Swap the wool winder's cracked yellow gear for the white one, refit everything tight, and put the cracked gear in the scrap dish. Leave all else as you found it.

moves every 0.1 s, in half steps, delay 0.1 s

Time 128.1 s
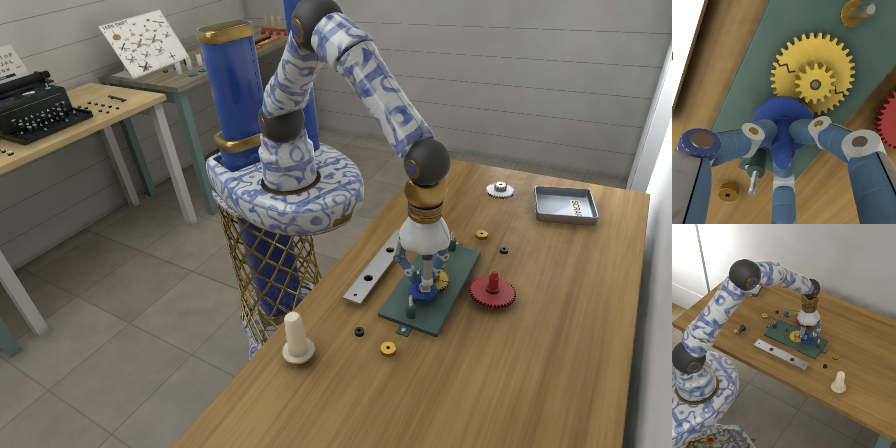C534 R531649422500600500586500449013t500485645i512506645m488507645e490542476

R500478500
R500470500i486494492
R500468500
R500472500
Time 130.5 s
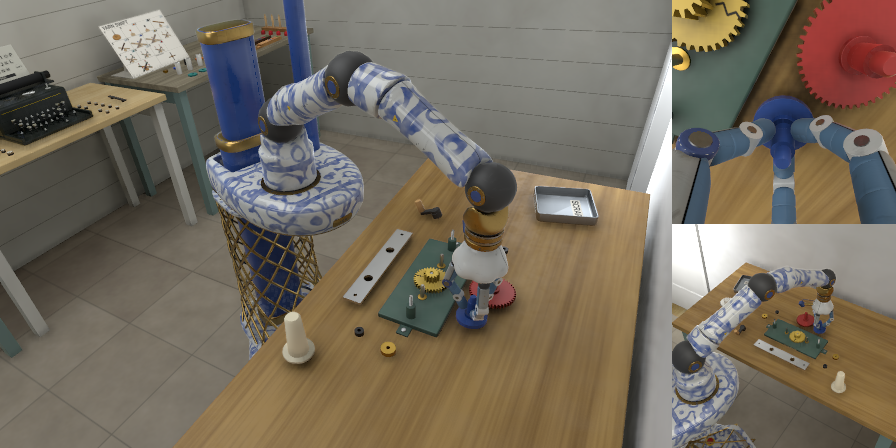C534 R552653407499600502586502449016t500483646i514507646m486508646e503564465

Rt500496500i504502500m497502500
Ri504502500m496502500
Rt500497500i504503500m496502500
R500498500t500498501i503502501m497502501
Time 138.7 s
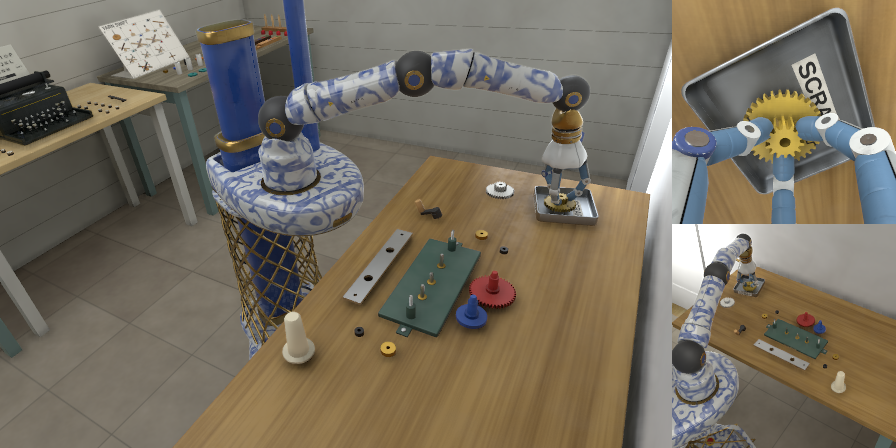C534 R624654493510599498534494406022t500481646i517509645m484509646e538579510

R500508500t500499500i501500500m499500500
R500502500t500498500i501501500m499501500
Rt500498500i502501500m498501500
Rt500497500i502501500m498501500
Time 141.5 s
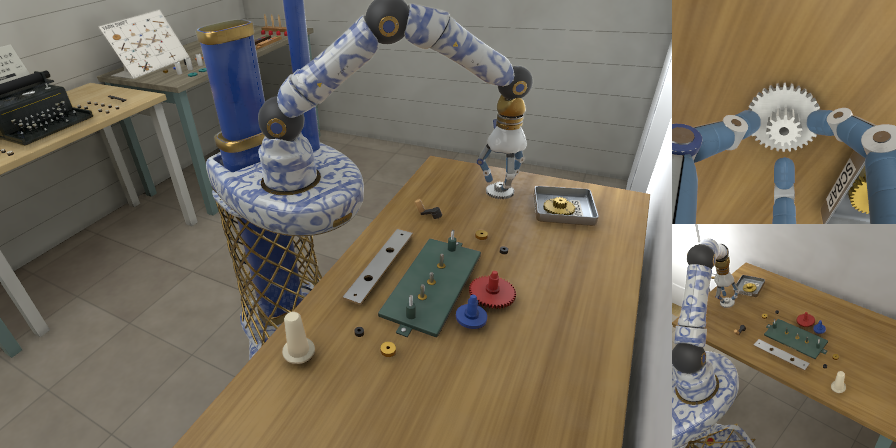C534 R596654518500600500586500449043t500470647i525514647m475515647e524552517

R500518500t500505500i496498500m504497500
R500512500t500505500i496498500m504497500
Rt500505500i496497500m504498500
Rt500502499i497498499m503499499
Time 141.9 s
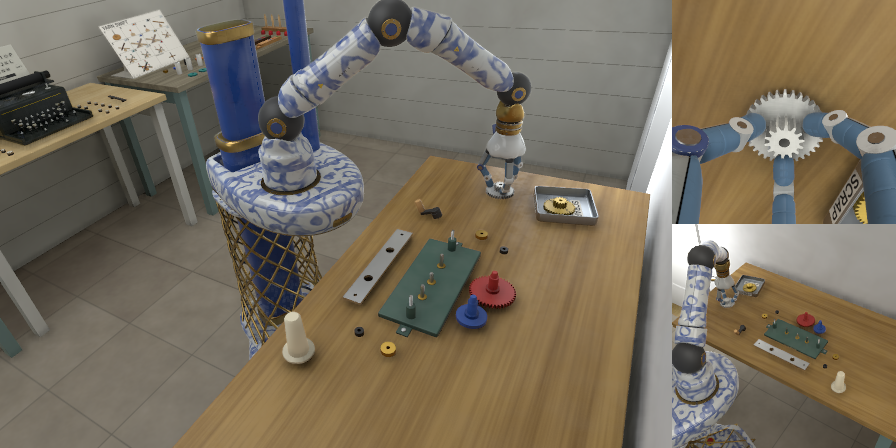C534 R596657518500600500586500449034t500475647i522513647m478512647e526553517

Rt500505498i493496497m507496497
Rt500504500i496498500m504498500
hold
Rt500499500i501501500m499500500
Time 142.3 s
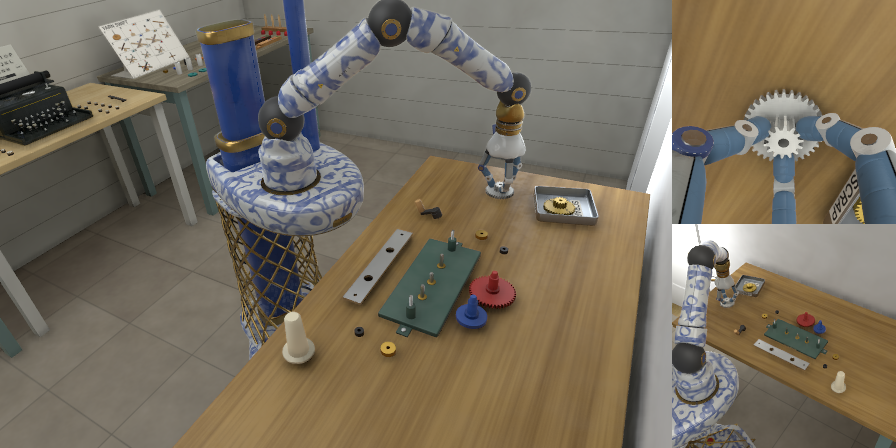C534 R596657518500600500586500449024t500480646i517510646m483510646e526553517

Rt500503498i495497497m505497497
Rt500507496i490494494m510494494
Rt500508496i489494494m511494494
R500494500m510494496
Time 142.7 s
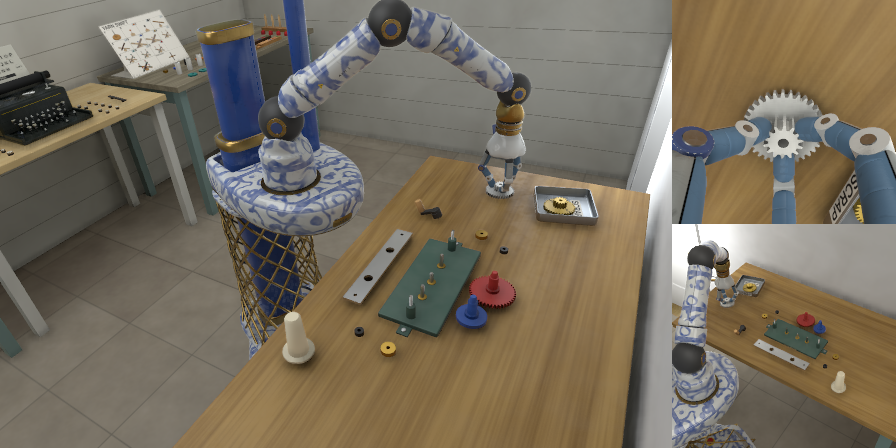C534 R596657518500600500586500449022t500481645i516509645m484509645e526553517

R497488497t500507497i490495496
R489480485
R478474469
R462466447m509494495
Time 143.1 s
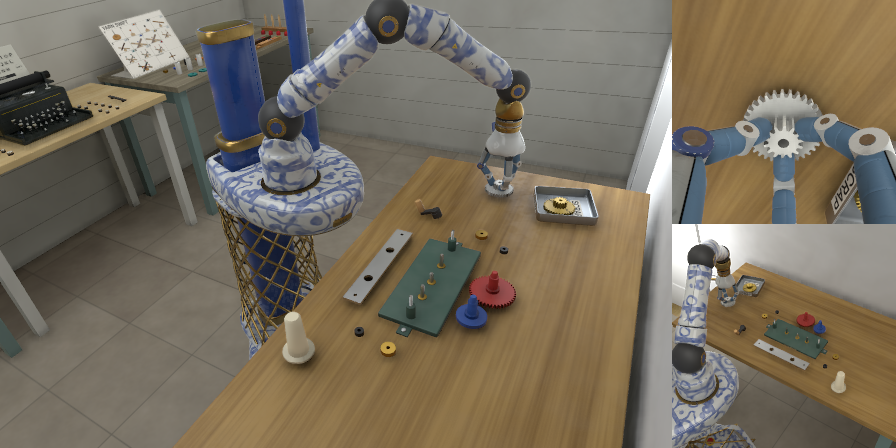C534 R594654516500600500586500449021t500481645i516509645m484509645e524551517

R450464430
R443468419
R442472418
R442472416
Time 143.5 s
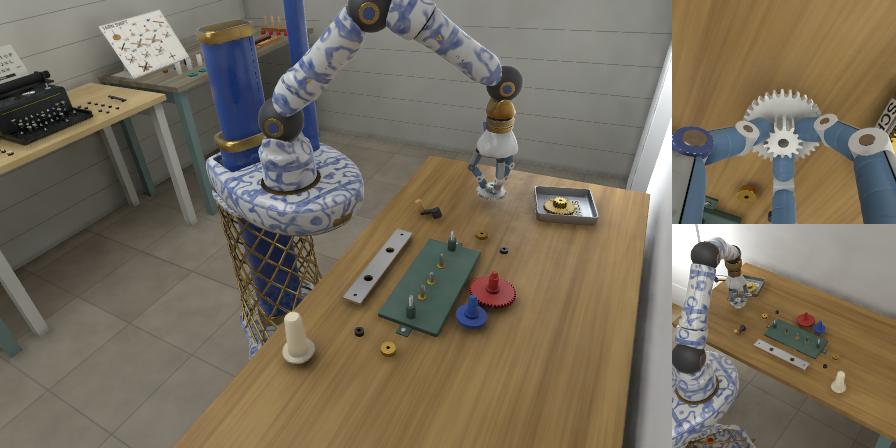C534 R584647500501600501586500449021t500481645i516509645m484509645e516543511

R440474416
R440478416
R440480416
R442482416
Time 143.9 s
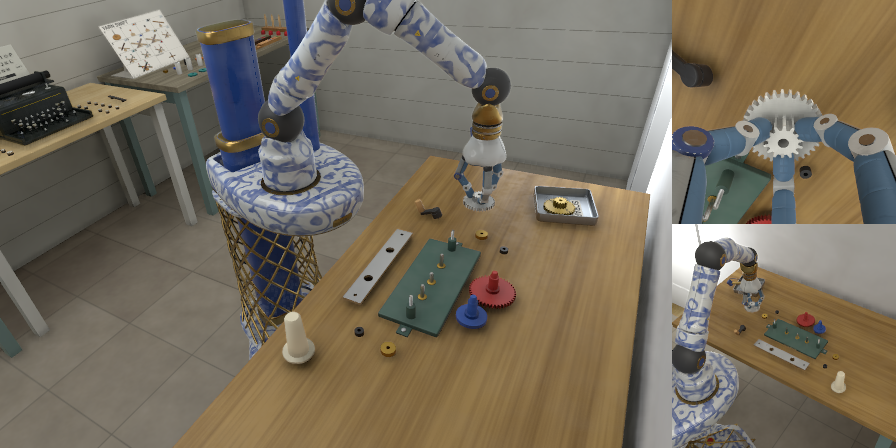C534 R571642482501600500586500449021t500481645i516509645m484509645e506537504

R441482414
R439486414
R439488414
R439492414
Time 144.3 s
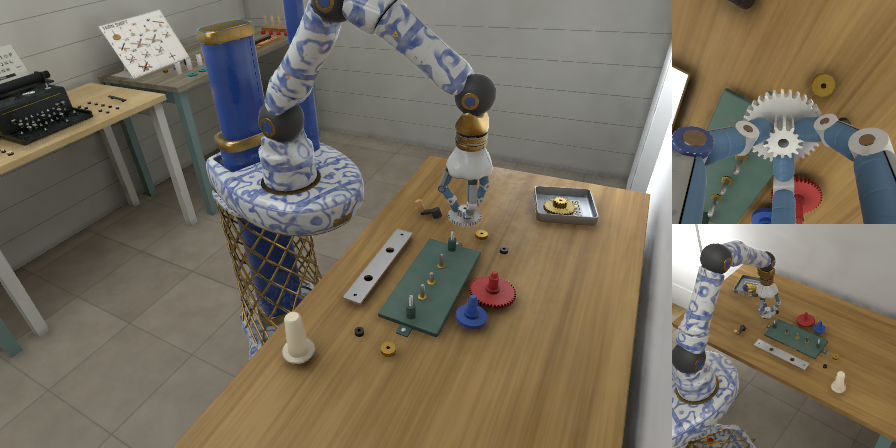C534 R559639463501600501586500449021t500481645i516509645m484509645e498535498

R441494414
R441500414
R440508416
R446520423500500500500
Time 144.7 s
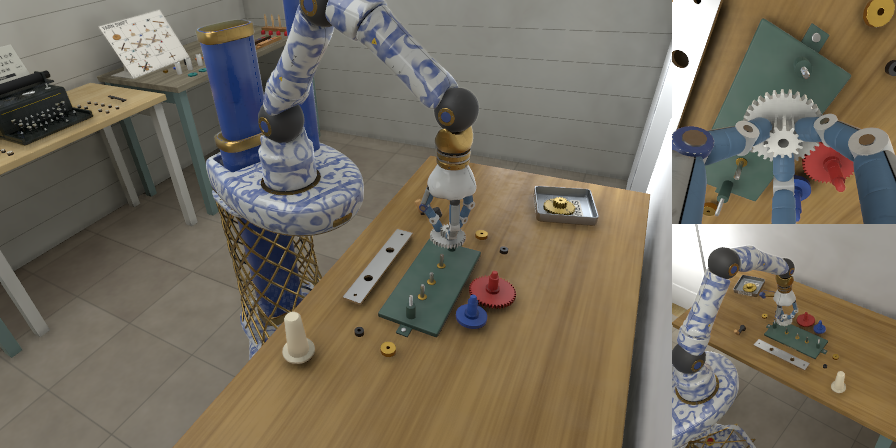C534 R546638445500600501586500449021t500481645i516509645m484509645e493535492

R454530435
R470534457
R485528478
R494516494
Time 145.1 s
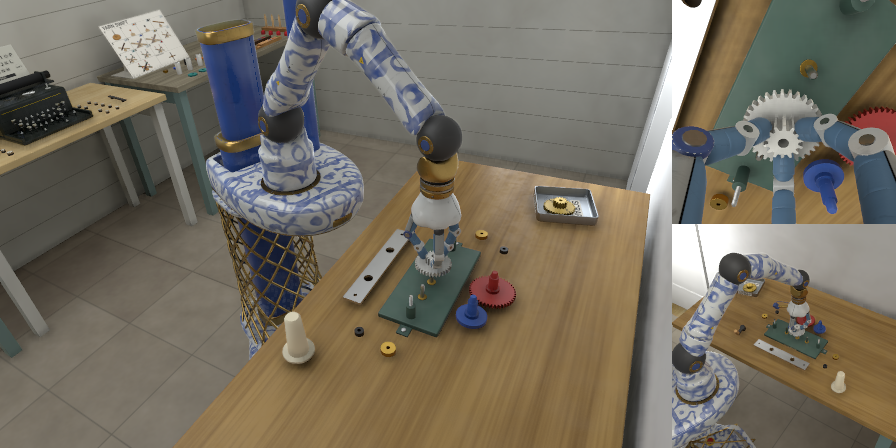C534 R538645432501600501586500449021t500481645i516509645m484509645e492538484

hold
R500500500
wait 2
R500502500
R502506499497500499500
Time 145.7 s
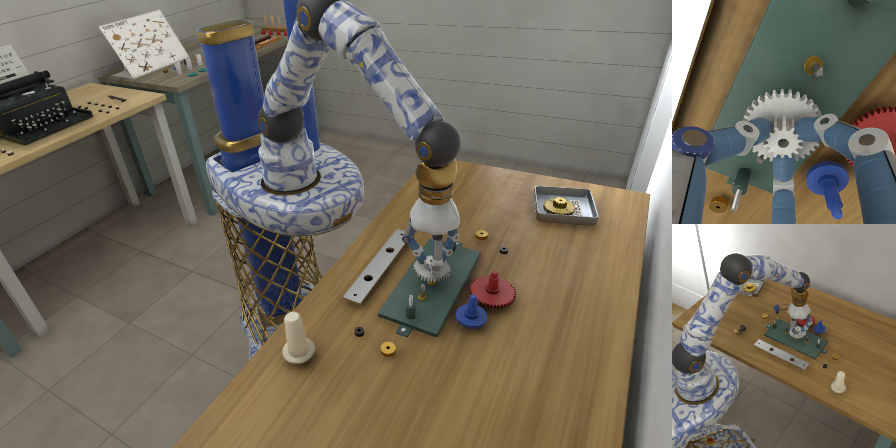C534 R537646432500600500586500449021t500481645i516509645m484509645e492539483

R501512497
R500512500
R498514501
R498516501
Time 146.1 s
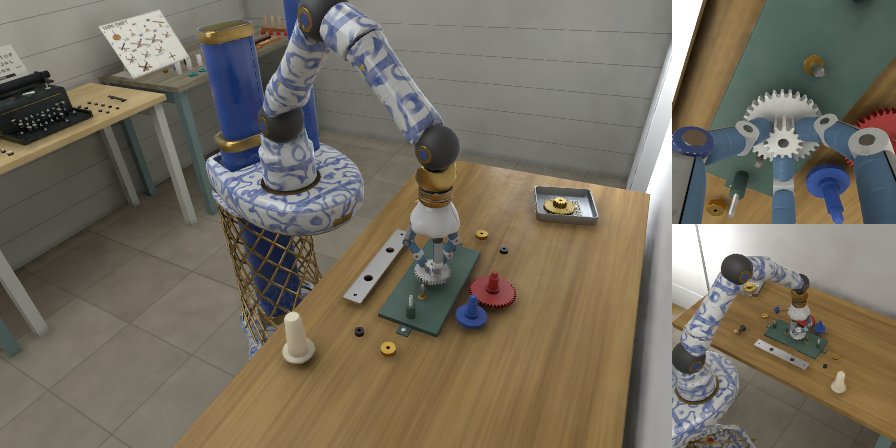C534 R538648431501600499586499449021t500481645i516509645m484509645e493540482

R500518500
R500520500t500505498i493496496m507496496
R500516500t500502500i497499499m503499499
R500510500t500499500i500501500m499500500
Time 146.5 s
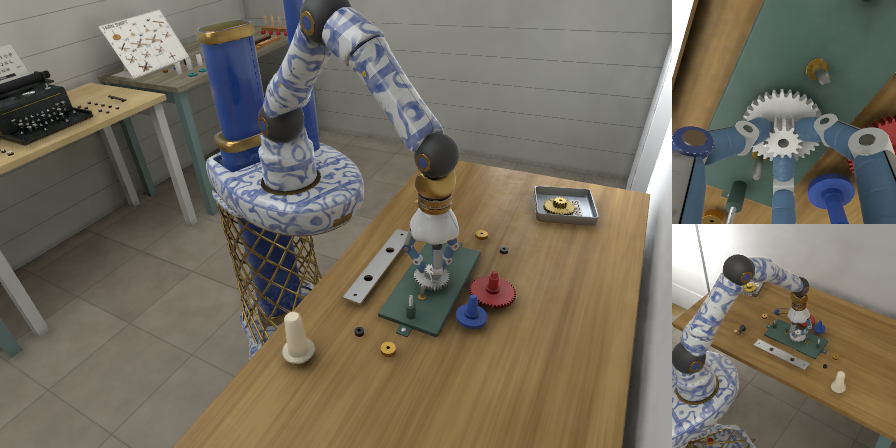C534 R537652432501600499586499449021t500481645i516509645m484509645e494541481

Ri501501500m499501500
Rt500498500i502501500m499501500
Rt500498500i502501500m498501500
Rt500494500i506503500m494503500
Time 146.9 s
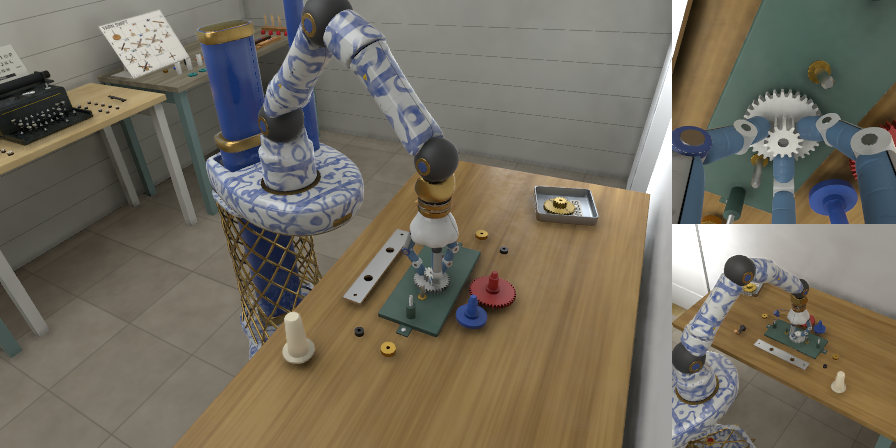C534 R537653432501600499586499449026t500478646i518510645m482510645e494542480

Ri506504501m494504501
Rt500495501i505503501m495503501
R500498500t500497501i503502501m497502501
R500486500
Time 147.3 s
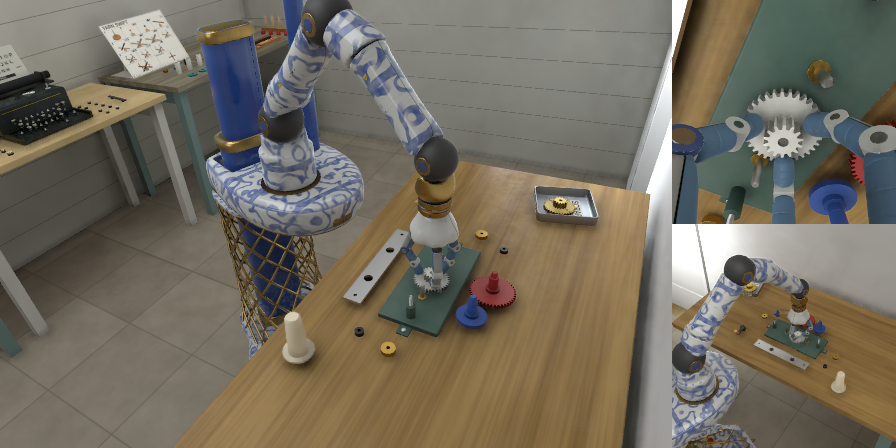C534 R537653432501600499586499449039t500472646i524514646m476514646e494541481

R501472497
R512464477t500499500i501501500
R523464455503500501500t500502500i498499500m502499500
R536466434t500505500i496498500m504498500
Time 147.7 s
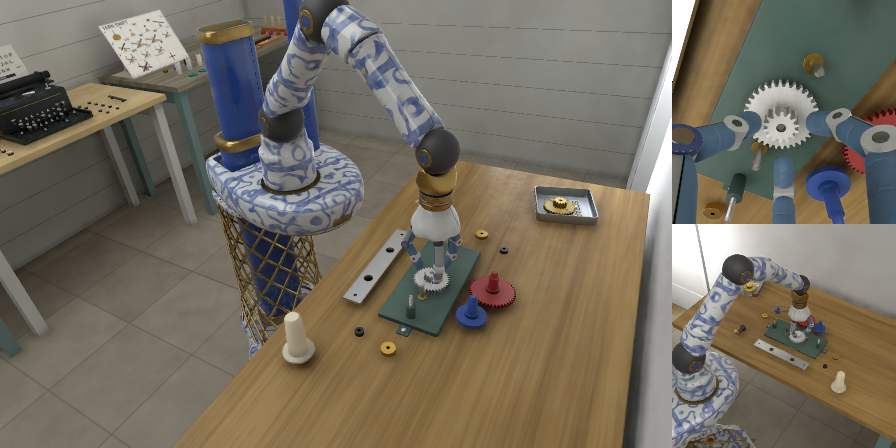C534 R538648430501600499586499449041t500471646i525514647m475514647e493541481

R543468423
R543476423t500501499i498499499m502499499
R540486428500500500500t500505498i493496497m507496497
R529498447t500501500i498499500m502499500
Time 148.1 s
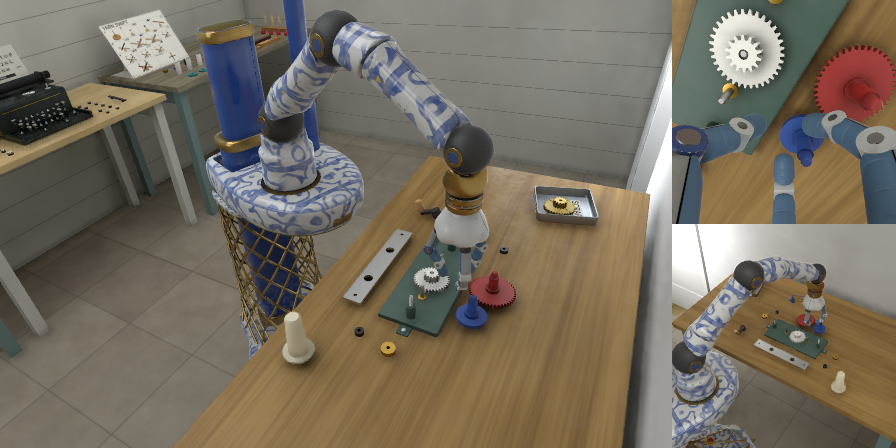C534 R548641413500600501586500449033t500475646i521512646m479512646e500554470

R517508467t500504499i495497498m505497498
R507506487t500507497i491495496m509495496
R503502497t500499501i502501501m497501501
R500500500
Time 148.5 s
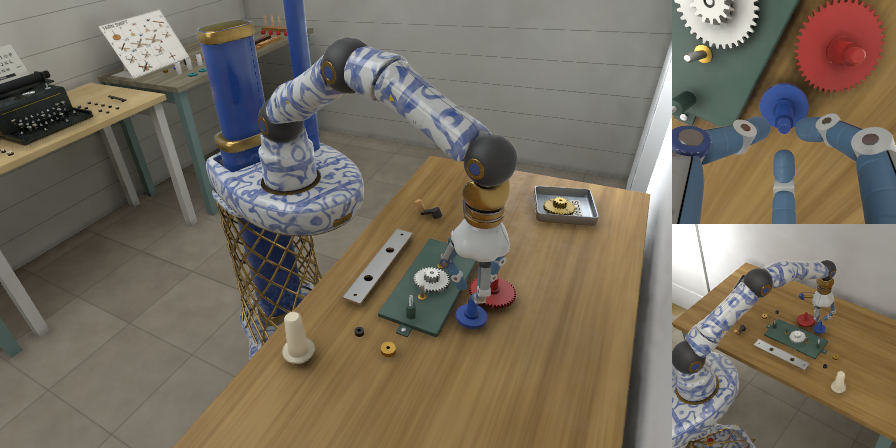C534 R552642407500600501586500449020t500481644i515509644m485509644e502559467

hold
R500502500t500498501
R500514500m499501501
R500530500
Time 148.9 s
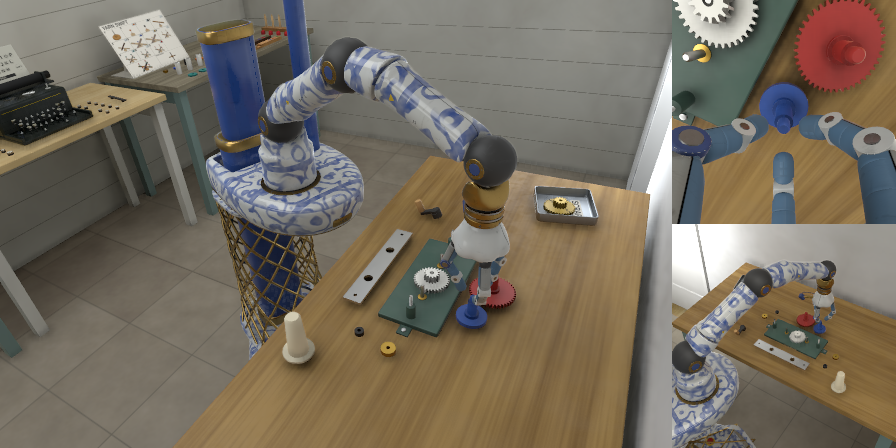C534 R552642407500600501586500449030t500477646i519511646m480511646e502559468

R499542498
R500544500t500502500i499499501m502499500
R500532500t500505500i497498501m505497500
R500516500t500505500i496498500
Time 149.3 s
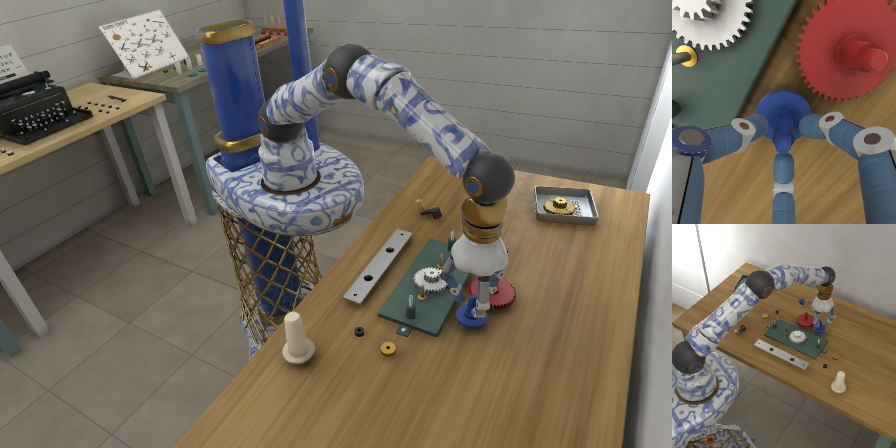C534 R552651407500600501586500449029t500478647i519511647m480511647e503563466

R500506500t500501499i498499499m502499499
Rt500505498i493496497m507496497
Rt500504500i496498500m504498500
Rt500503501
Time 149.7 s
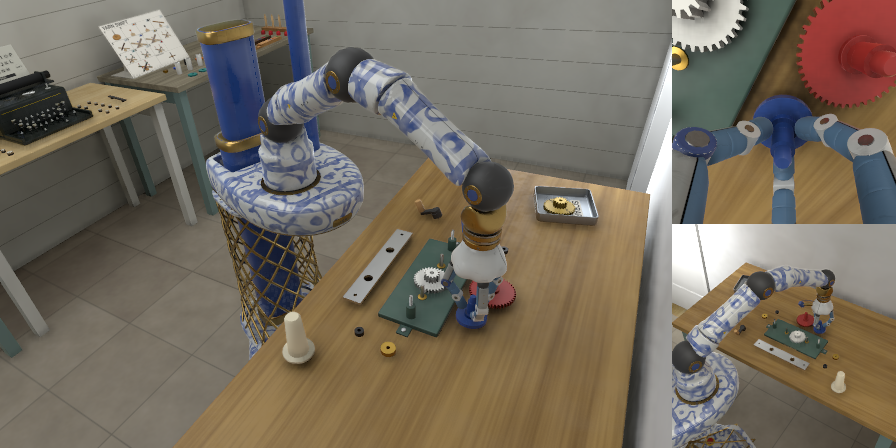C534 R552653407500600501586500449020t500482646i515509646m485509646e503563466

Rt500499500i499500500m501500500
Rt500504497i493496495m507496495
Rt500509495i487492492m513492492
Rt500511495i487492492m513492492
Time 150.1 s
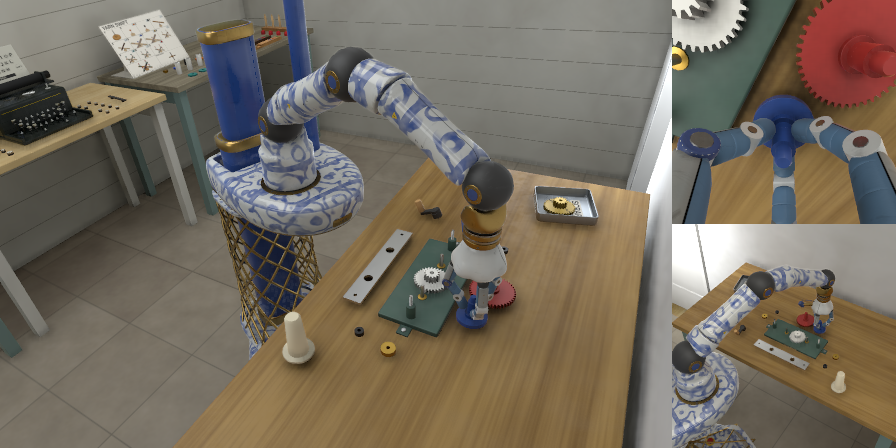C534 R552652407500600501586500449015t500484646i513507646m487507646e503563466

Rt500510495i488493493m512493493
R500494500
R498488501
R488480510
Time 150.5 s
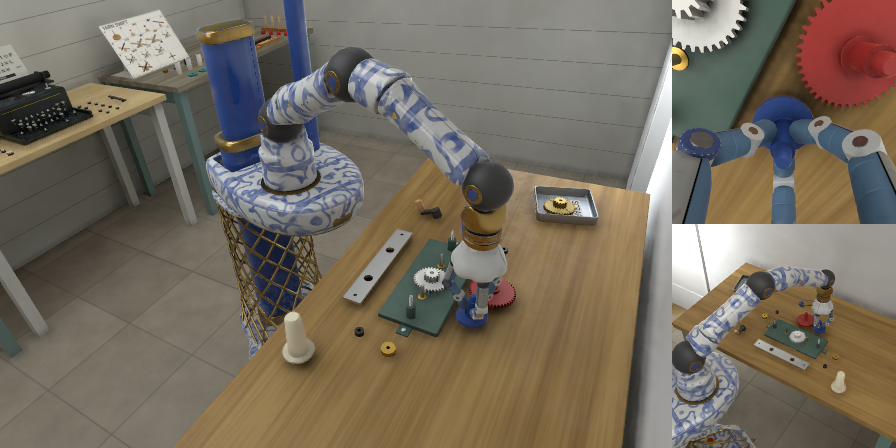C534 R552652407500600501586500449012t500485645i512507645m488507645e503562466

R475470521
R454458533
R439452545
R432456551
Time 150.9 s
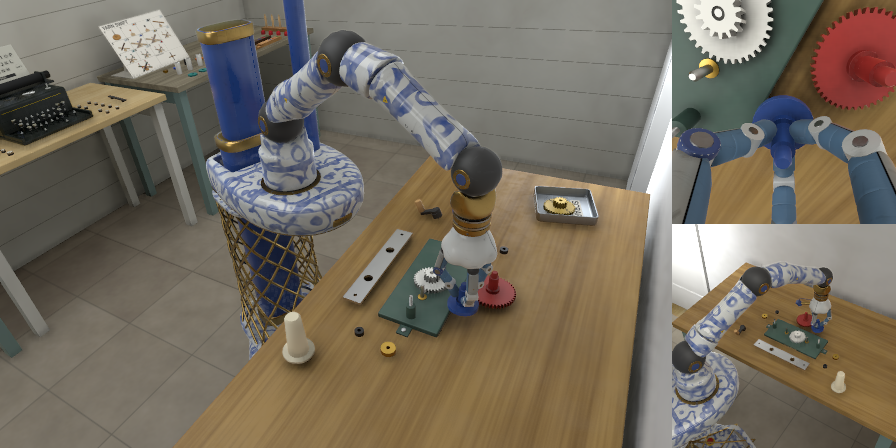C534 R546646411501600500586500449012t500485645i512507645m488507645e499554470

R435466552
R449486539
R469502522
R487508511
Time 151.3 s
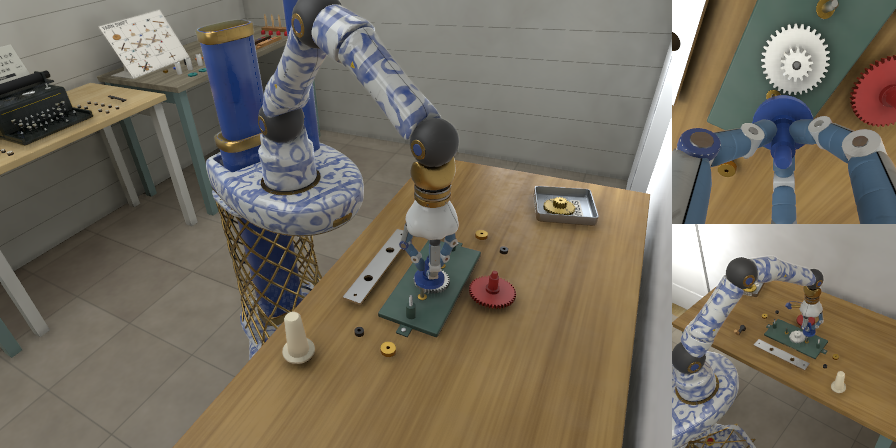C534 R533639420501600500586499449012t500485645i512507645m488507645e490540479

hold
hold
hold
R501504496504500501500
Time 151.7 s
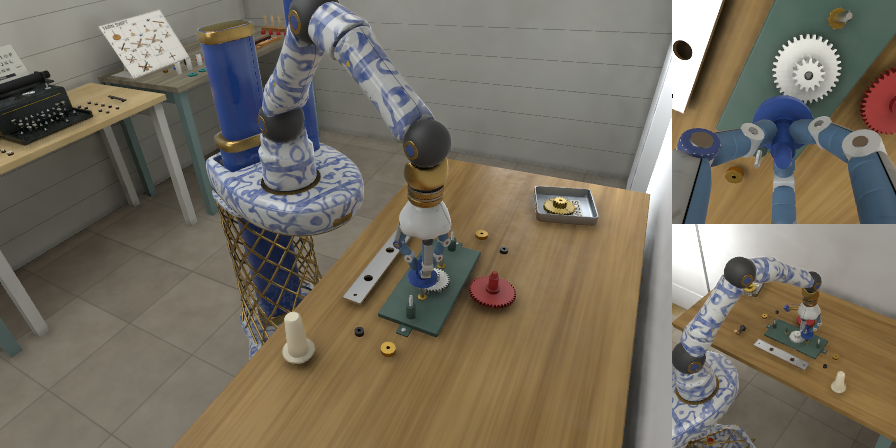C534 R531641422501600501586500449012t500485645i512507645m488507645e489540479

R501506496
R501512496504500499500
R499514498
R498518501
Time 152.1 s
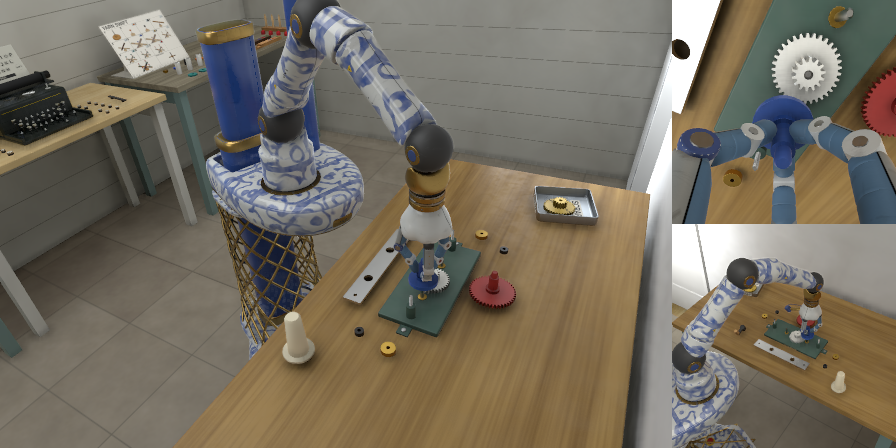C534 R531643421501600503586501449012t500485645i512507645m488507645e489542477

R500520500
R500522500i487494493m511492493
R500524500t500507497i490495495m509494495
R500518500t500502499i497498499m503498499
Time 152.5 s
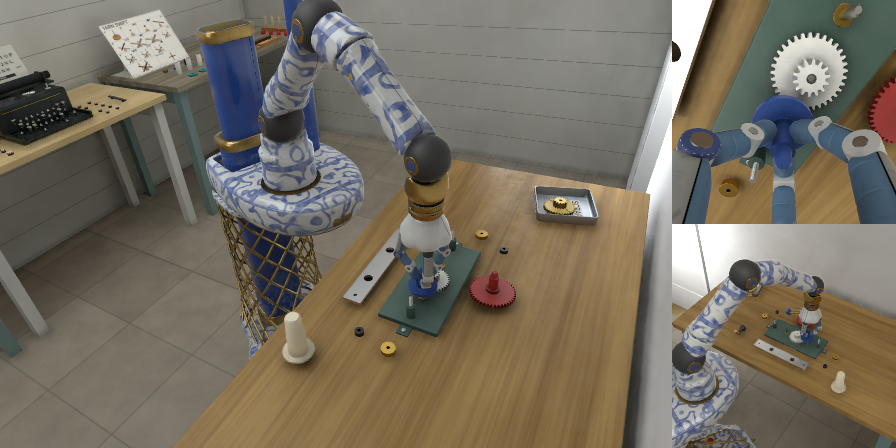C534 R531646421501600504586501449012t500485645i512507645m488507645e490543476

R500510500t500499500i501500500m500501500
Rt500499500m499501500
Rt500499500i501501500m499501500
Rt500498500i502501500m498501500
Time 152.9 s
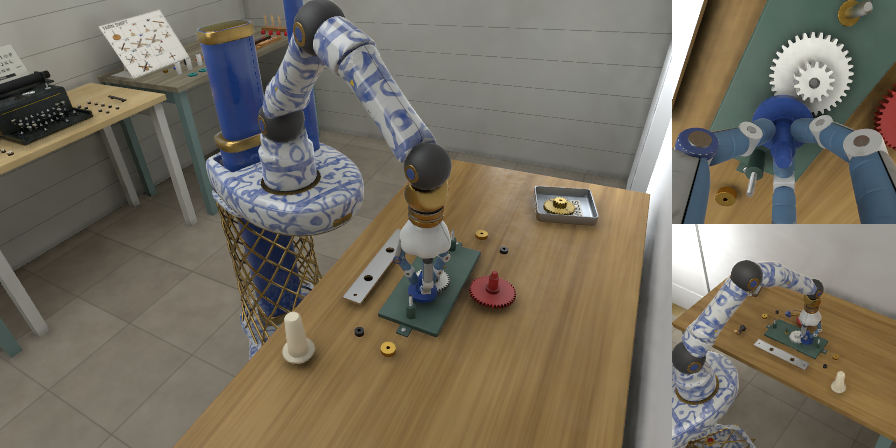C534 R531649421501600503586501449016t500483645i514507645m487508645e491544475

Rt500496500i503502500m497502500
hold
Ri503502500m496502500
R500498500t500498501i503502501m496502501
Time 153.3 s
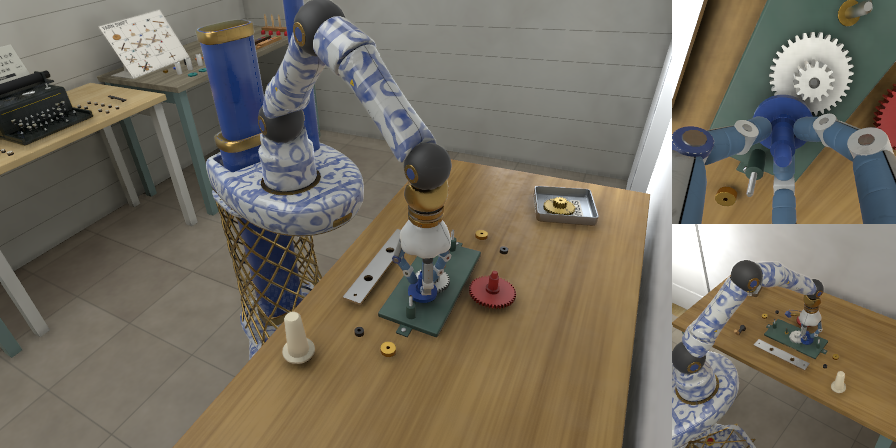C534 R531649421501600503586501449022t500479646i516509645m484509645e491544475

R500486500i503502501
R500472500t500498501m498501501
R500458500
R504452499
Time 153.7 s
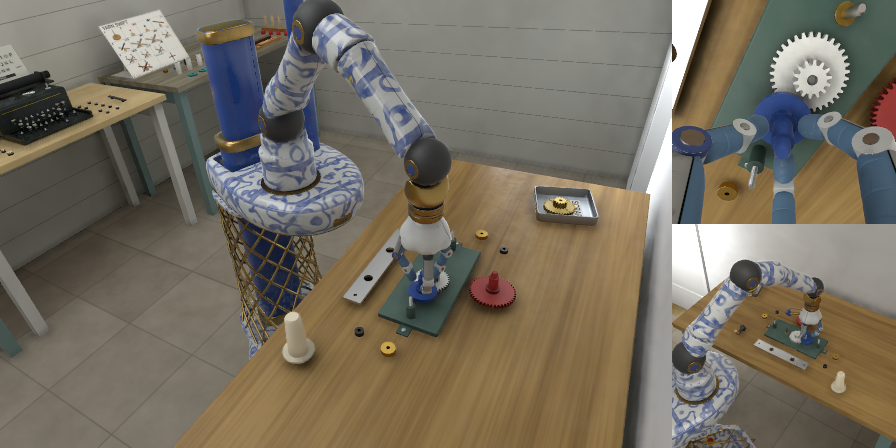C534 R531646421501600503586501449029t500477647i519511646m481511646e490543476

R529460499498500501500i501501500
R561474502
R589492501498500501500
R601504501498500501500
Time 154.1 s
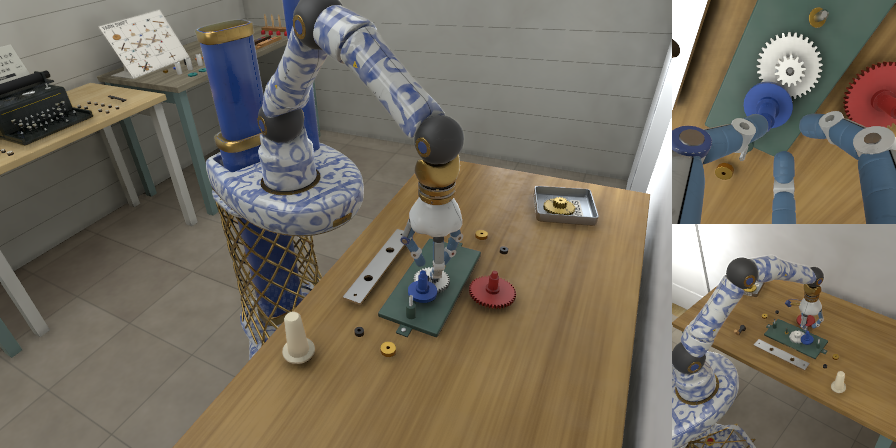C534 R540638421501600502586501449030t500477647i520511646m481511647e495544477

R604514503498500501500
R595518503
R570516501497500499500
R544514501
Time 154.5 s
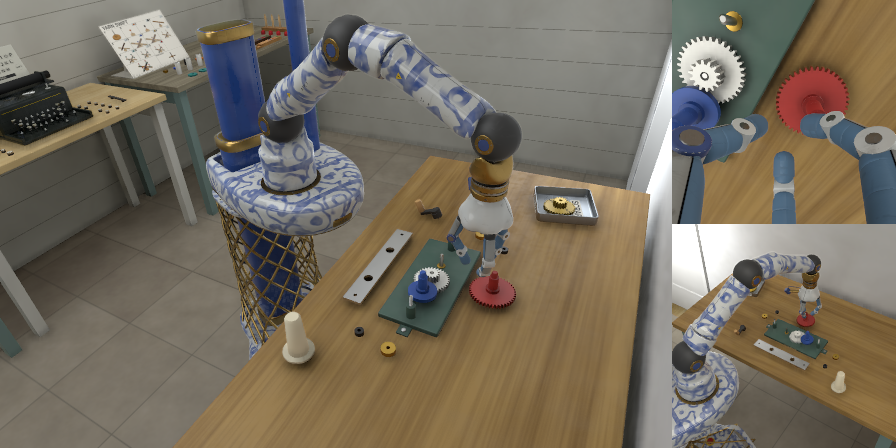C534 R559640422499600502586501449030t500477647i520512646m481511647e504553475

R521508500
hold
hold
hold
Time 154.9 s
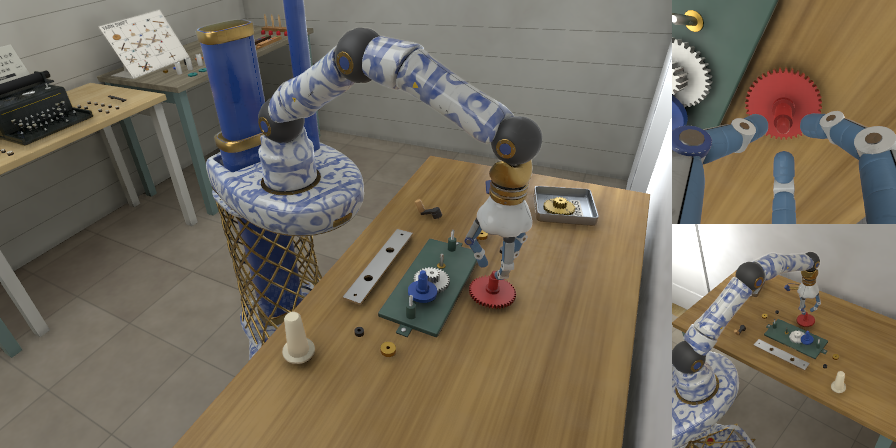C534 R565642422500600501586501449030t500477647i521512646m481511647e508557475

R500516500
R500532500
R500544500
R500544500t500503500i498499500m502499500
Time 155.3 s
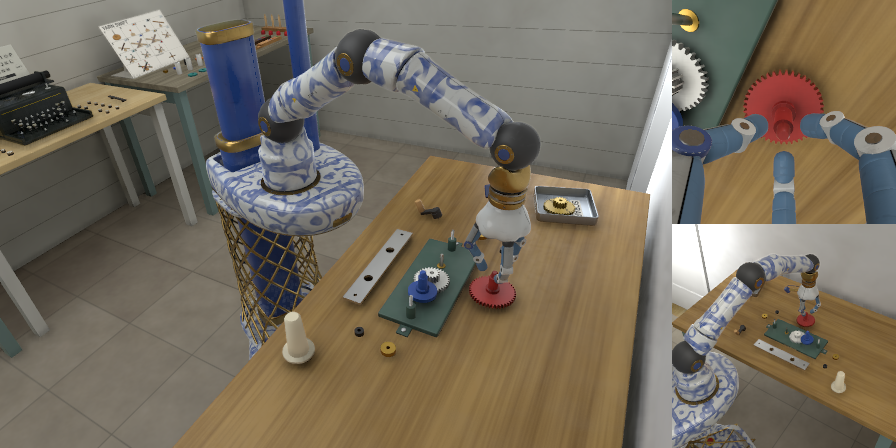C534 R565647422500600501586500449030t500477647i521512646m481511647e509559474

R500532500t500505500i496498500m504498500
R500516500t500505500
R498504501i496498500m503498500
Rt500503499i497499499m503498499
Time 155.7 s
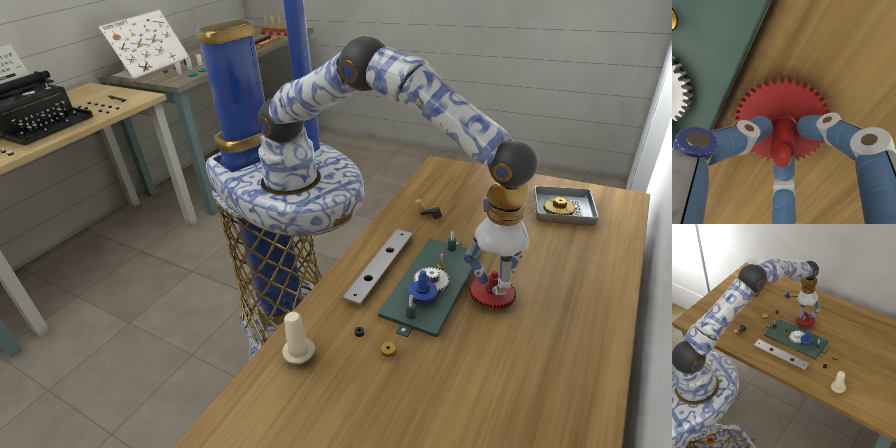C534 R565652422500600501586500449023t500481647i518510646m483510647e510561473

Rt500507497i492496496m508495496
Rt500503500i497498500m503498500
Rt500499501i502501501m499501501
Rt500503498i497498498m505497497
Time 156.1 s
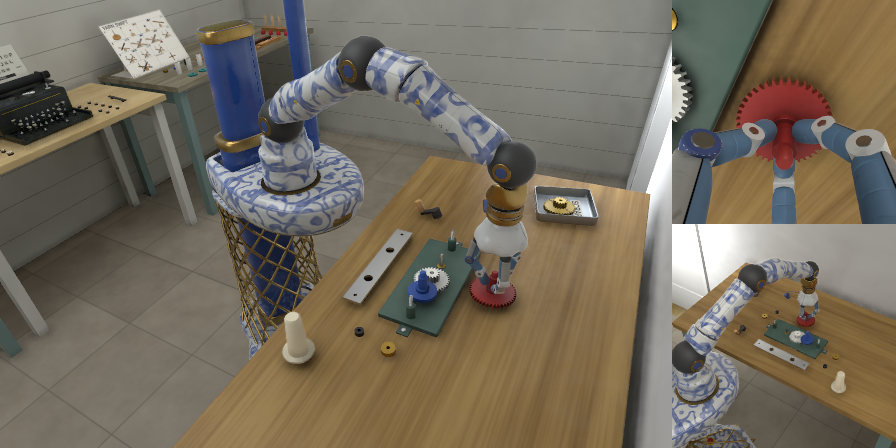C534 R565653422500600501586500449015t500485646i514508645m487508646e509561473

Rt500509495i490494494m511493493
Rt500512494i486492492m514492491
R500494500t500510495
R499488503m513493493
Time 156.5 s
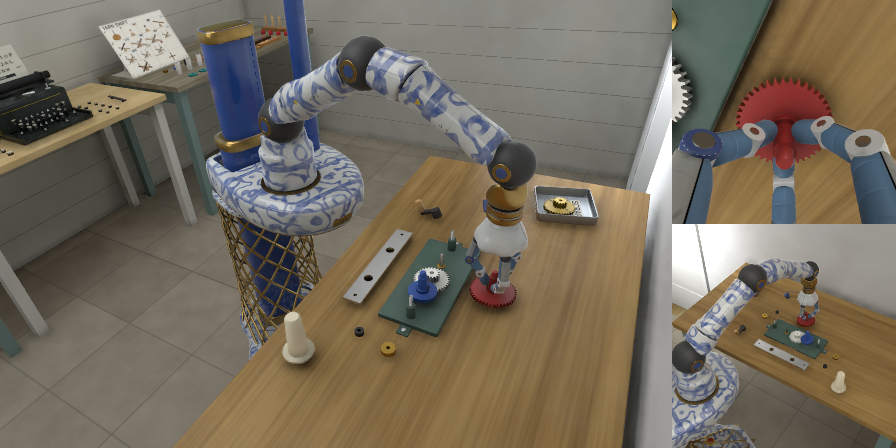C534 R565653422500600501586500449013t500486645i513508645m488507645e509561473

R486478515
R472468530i488492493
R451460551
R439458566
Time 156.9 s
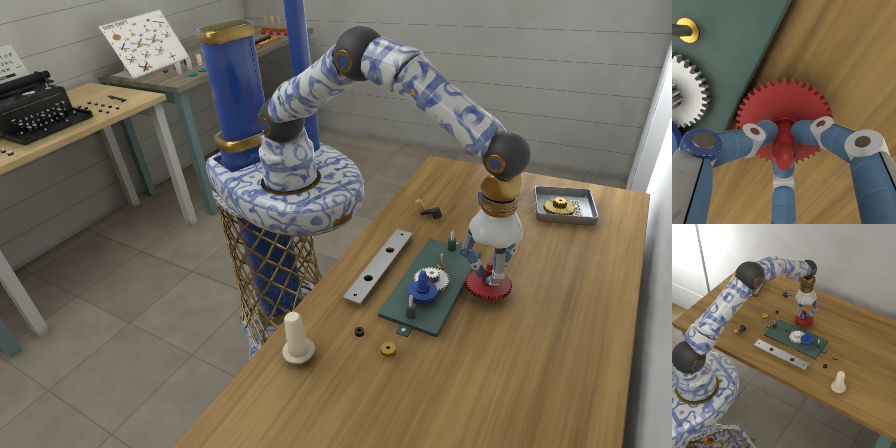C534 R562648425500600501586500449013t500486645i513508645m488507645e507555476

R433462572
R434470569
R450484554
R470496532
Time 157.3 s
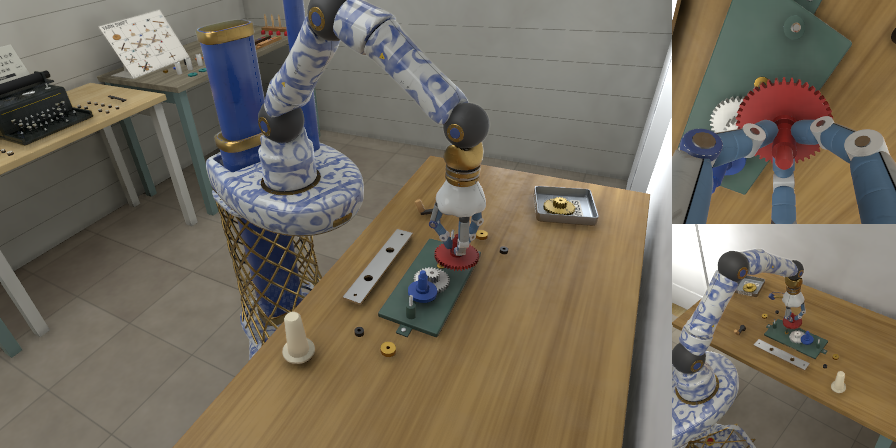C534 R547640441501600500586499449013t500486645i513508645m488507645e494536489

R488502514
hold
hold
hold
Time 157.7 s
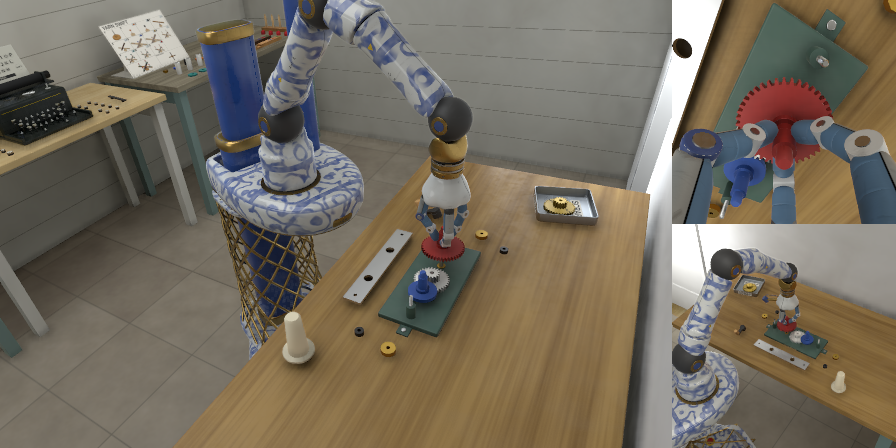C534 R544641444500600501586500449013t500486645i513508645m488507645e493535490

R497502499
R497506499503500501500
R500510500
R500514500
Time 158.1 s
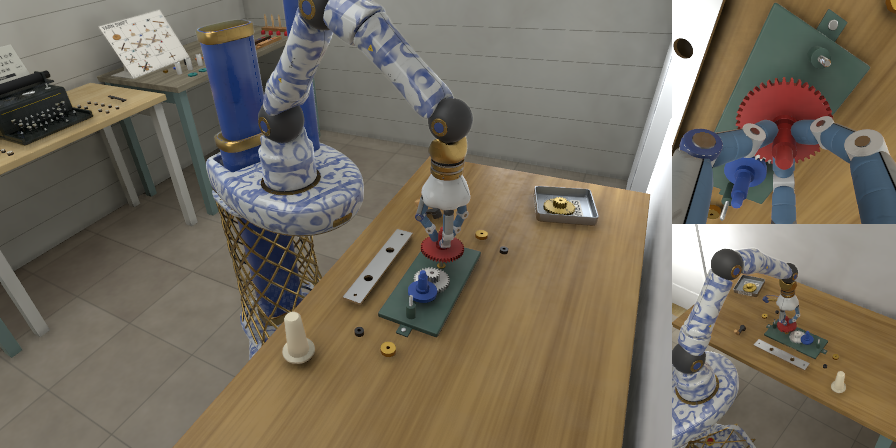C534 R544642444500600502586501449013t500486645i513508645m488507645e493536489

R500518500
R500520500
R500522500
R498524501t500507496i491494495m510495495
